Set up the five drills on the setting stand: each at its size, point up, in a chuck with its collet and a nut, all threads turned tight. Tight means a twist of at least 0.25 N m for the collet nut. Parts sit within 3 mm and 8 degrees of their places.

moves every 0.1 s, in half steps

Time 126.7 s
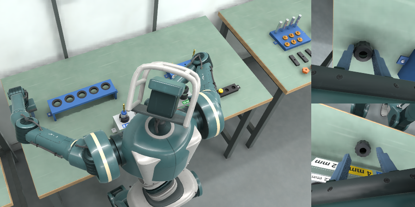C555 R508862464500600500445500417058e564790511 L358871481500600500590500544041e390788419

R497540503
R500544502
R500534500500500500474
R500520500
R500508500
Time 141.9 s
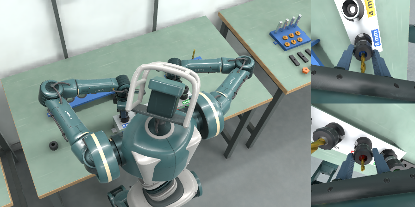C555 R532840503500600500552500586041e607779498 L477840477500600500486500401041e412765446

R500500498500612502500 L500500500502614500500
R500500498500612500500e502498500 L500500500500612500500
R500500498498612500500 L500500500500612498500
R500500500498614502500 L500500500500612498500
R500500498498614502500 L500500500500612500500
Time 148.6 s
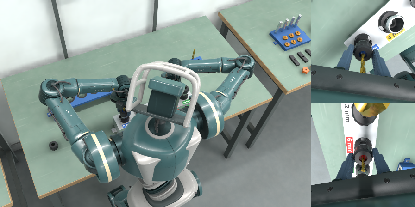C555 R532840503500600501443499582041e607778498 L477841477500600500584500445041e412763446

R500500498498614502500 L500500500500612500500e500502500
R500500498500612500500e502496500 L500500500500612498500
R500500498500612500500 L500500500500612498500
R500500498498612500500 L500500500500612498500
R500500498498612502500 L500500500500614498500
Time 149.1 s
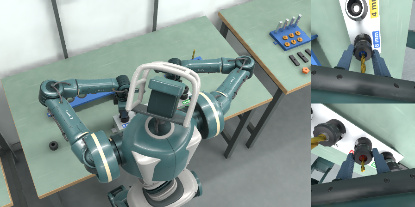C555 R532841504500600501542500591041e607779498 L477841477500600500496500400041e412765446

R500500498500614502500 L500500500500614500500
R500500498500614500500e500498500 L500500500502612500500e502498500
R500500498498612500500 L500500500502612498500
R500500498498612500500 L500500500500612498500
R500500498500612502500 L500500500500612500500
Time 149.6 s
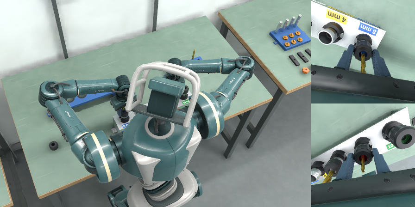C555 R532841504500600501600500509041e607780498 L477841476500600500412500453041e411766446

R500500498500612502500 L500500500500614500500
R500500498498612500500e502500500 L500500500500614500500
R500500498498614500500 L500500500500612498500
R500500498498614500500 L500500500500612498500
R500500498500612500500e500500500 L500500500500612500500e502498500
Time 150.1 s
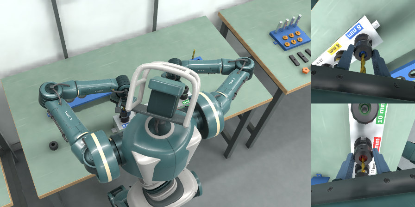C555 R532841504500600501558501419041e607781497 L477841476500600500415500553041e411768446

R500500498500604500500 L500500500500606500500
R500500498500566500500 L500500500500568498500
R500500500498526500511 L500500500500524498511
L502500500500504500500
R500500500
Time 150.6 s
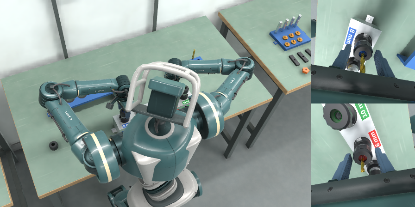C555 R532841503500600500522500402052e607781498 L477841477500600500443500582052e411768446

R500500500
hold
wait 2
R500500500502454500500 L500500500500454500500
R500500500502406500500 L500500500500408500500
R500500500500388500500e502490500 L500500500500388500500
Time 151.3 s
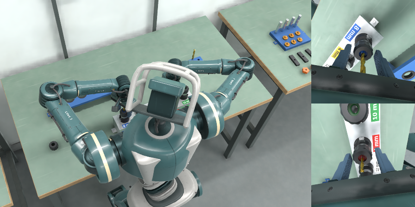C555 R532841503500600501561501421052e607781497 L477841477500600500414500550052e411768446

R500500500500388500500 L500500500500388500500e502494500
R500500500500388500500 L498500500498388500500
R500500500500388500500 L500500500498388500500
R500500500500388500500 L500500500500386500500
R500500500500388498500 L500500500500386500500e504490501
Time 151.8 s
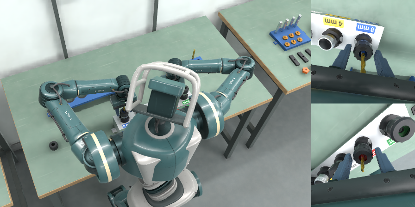C555 R532841503499600500599501512052e607780498 L477841477500600500413500450052e411767446

R500500500502388498500 L500500500500388500500
R500500500502386500500 L500500500500388500500
R500500500500386500500 L500500500500388500500
R500500500500388500500e500496500 L500500500498388500500
R500500500500388500500 L500500500498388500500
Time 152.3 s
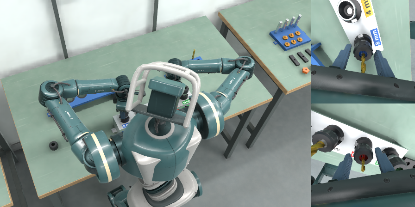C555 R532841503499600501539500592052e607779498 L477841477501600500498500400052e411766446

R500500500500388500500 L500500500500388500500e504488501
R500500500500388500500 L500500500500388502500
R500500500500388500500 L500500500500388500500
R500500500500388500500 L500500500500386500500
R500500500500388500500e498492502 L500500500500386500500
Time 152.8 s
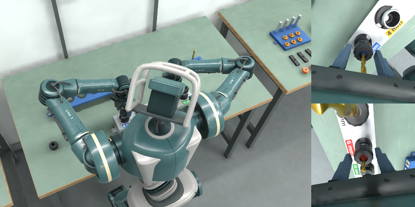C555 R532841503499600500441500581052e607779498 L477841477500600501586500449052e412764446

R500500500500388500500 L500500500498388500500e504490501
R500500500502386500500 L500500500498388500500
R500500500502386500500 L500500500500388500500
R500500500500388498500 L500500500500388502500
R500500500500388498500 L500500500498388502500e504490501
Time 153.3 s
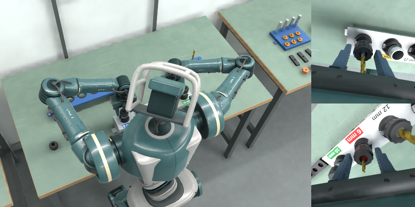C555 R532841503500600500401500489052e607778498 L477841477500600500588500548052e413762446

R500500500500388500500 L500500500498388500500
R500500500500388500500 L500500500500388500500
R500498500500388500500e502492500 L500500500500388500500
R500500502500388500500 L500500500500388500500
R500500502500394500500 L500500500500394500500e508488502
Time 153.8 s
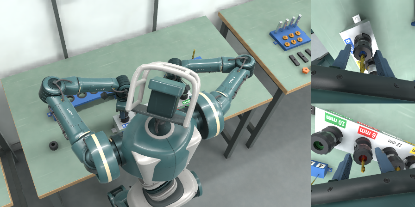C555 R532841503499600500458500409052e607777498 L477841477500600501504499600052e413760446

R500500500500434500500 L500500498500432500500
R500500500502476500500
L500500500
R500500500500500500480 L500500502498500500480
hold
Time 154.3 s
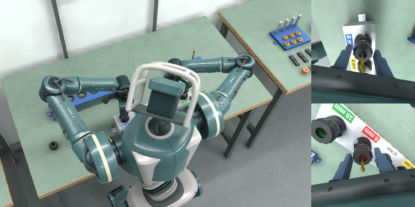C555 R532841503499600500477500403045e607777498 L477841477500600500484500599044e414759446

hold
R500500498 L500500500
hold
hold
R500500498500546500500 L500500500502548500500
R500500498500592500500 L500500500502594500500
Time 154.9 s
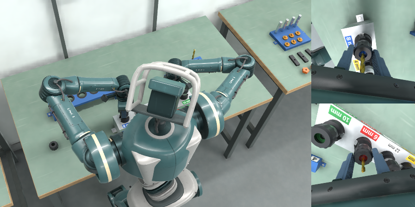C555 R532841503499600501456500410041e607777498 L477841477500600500507500600041e414759446

R500500498498612500500 L500500500502610500500
R500500498498612500500e500496502 L500500500502612500500
R500500498498612500500 L500500500502612500500
R500500498498612500500 L500500500500612498500
R500500498498614500500 L500500500500614498500e498504500
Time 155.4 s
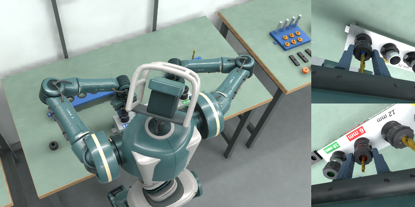C555 R532841503500600501400500492041e607778498 L477841477500600500589500545041e413762446

R500500498500614500500 L500500500502614498500
R500500498500612500500 L500500500502612498500
R500500498500612502500 L500500500500612498500
R500500498498612502500e502500498 L500500500500612500500
R500500498498612502500 L500500500500612500500
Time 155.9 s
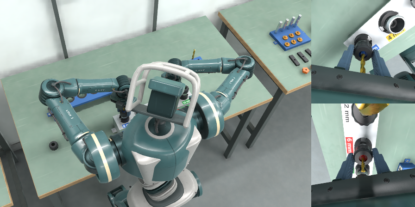C555 R532841503499600501443499582041e607779498 L477841477500600500584500446041e412764446

R500500498498614500500 L500500500500614498500e500504500
R500500498500614500500 L500500500500614498500
R500500498500612500500 L500500500500612498500
R500500498498612502500e498498500 L500500500500612500500
R500500498498614502500 L500500500500612500500
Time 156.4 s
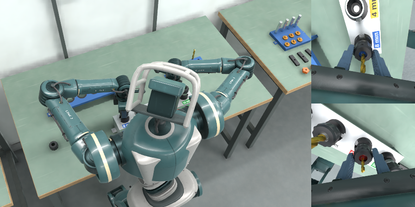C555 R532841504499600501542500591041e607779498 L477841477500600500496500400041e412765446

R500500498500614500500 L500500500500612500500
R500500498500612500500 L500500500500614498500
R500500498498612502500 L500500500500614498500e497500497
R500500498498612502500e502500498 L500500500502612500500
R500500498498612502500 L500500500502612500500
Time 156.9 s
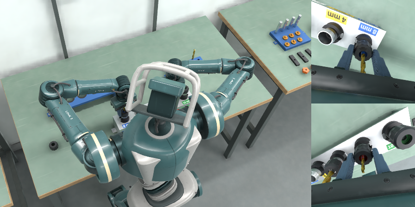C555 R532841504499600501600501510041e607780498 L477841477500600500412500453041e411766446

R500500498500612500500 L500500500500614500500
R500500498498614500500 L500500500500614500500
R500500498498614502500e498500500 L500500500500612500500
R500500498500612502500 L500500500500612500500
R500500498500612500500 L500500500500612498500
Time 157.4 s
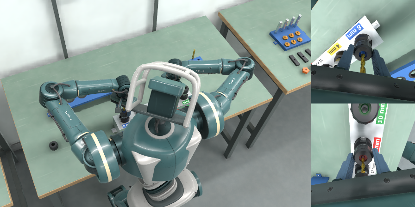C555 R532841503499600501559501419041e607781497 L477841476500600500415500553041e411768446

R500500500498606500500 L500500500500606498500
R500500500498568500500 L500500500500566500500
R500500498500524500511e502494500 L500500500500524500511
hold
R500500500500500500500
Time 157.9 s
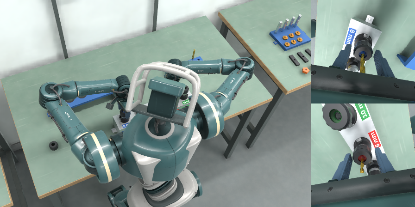C555 R532841503500600501522501402052e607781498 L477841477500600500442500582052e411769446

L500500500500500500500
hold
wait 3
Le502492500
L500500498
hold
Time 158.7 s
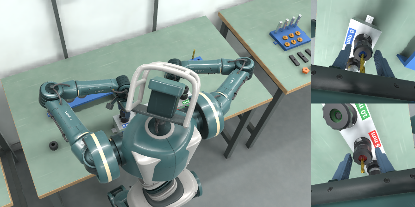C555 R532841503500600501522501402052e607781498 L477841476500600500442500582052e411768446

hold
hold
R500500500500456500500 L500500500500456500500
R500500500500410500500 L500500500500410500500
R500500500500392500500 L500500500500392500500
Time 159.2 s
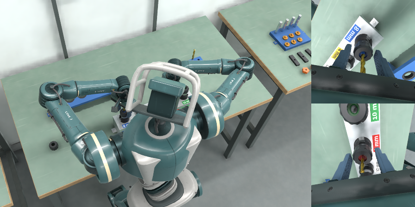C555 R532841503500600500560501420052e607781498 L477841476500600500414500551052e411768446

R500500500500390500500 L500500500500392500500
R500500500500390500500e500492500 L500500500498392500500e504490501
R500500500500390500500 L500500500498392500500
R500500500502390500500 L500500500500392500500
R500500500502390500500 L500500500500392500500
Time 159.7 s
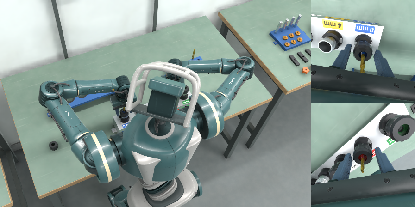C555 R532841503499600501600501509052e607780498 L477841476500600500410501455052e411766446

R500500500500390500500 L500500500500392500500
R500500500500392500500e500496500 L500500500500392500500
R500500500500392500500 L500500500498390500500
R500498500500390500500 L500500500498390500500
R500500500500390500500 L500500500500392500500e504492501
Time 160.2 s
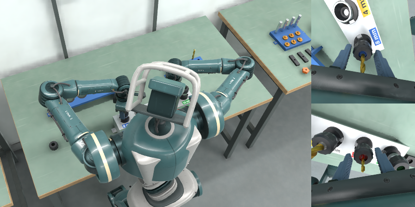C555 R532841503499600500545500589052e607780498 L477841476501600500490500400052e411766446

R500500500502390500500e500494500 L500500500500392502500
R500500500502390500500 L500500500500392500500
R500500500500398500500 L500500500500398500500
R500500500500436500500 L500500500500436500500
R500500500500476500500
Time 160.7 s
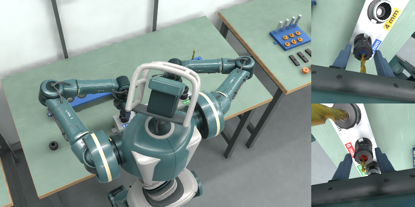C555 R532841503499600500468499595052e607779498 L477841476500600501563500423052e412765446

L500500500500496500500
R500500500500500500480 L500500500500500500480
hold
hold
hold
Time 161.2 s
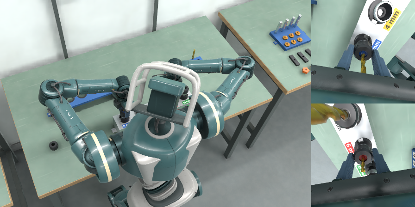C555 R532841503499600500467499595040e607779498 L477841476500600501564500423040e412765446

hold
hold
R500500498500544500500 L500500500500542500500
R500500498500588500500e498496502 L500500500500584500500
R500500498498604500500 L500500500500598500500
R500500498498606500500 L500500498500600500500e500500500
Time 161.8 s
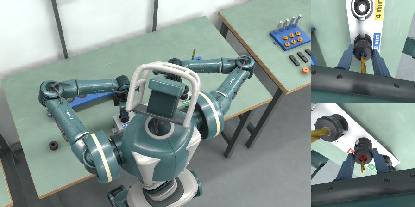C555 R532841504499600500527500596040e607779498 L477841477500600500512500401040e411766446

R500500498500606500500 L500500498500600500500
R500500498500604500500 L500500498500600500500
R500500498498606500500 L500500498500600500500
R500500498498606502500 L500500498500602498500
R500500498500606502500e502498498 L500500498500602498500
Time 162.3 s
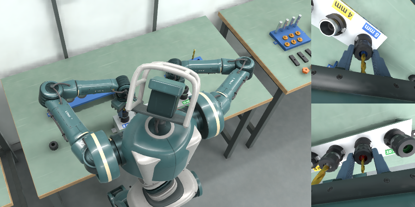C555 R532841504499600501595500532040e607780498 L477841477500600500427500432040e411767446

R500500498500606500500 L500500498500600500500
R500502498498604500500 L500500498500600500500e500498500
R500502498498604502500 L500500498500600500500
R500500498500606502500 L500502498500600500500
R500502498500600502500 L500502498500594500500
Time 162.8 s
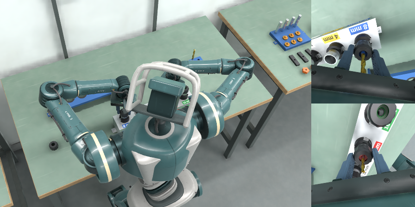C555 R532841504500600501580501441040e607781498 L477841477500600500401500516040e411767446

R500502498500564502500 L500500498500560500500
L500500498500526500500
hold
R502500500498506500500
Re498492502
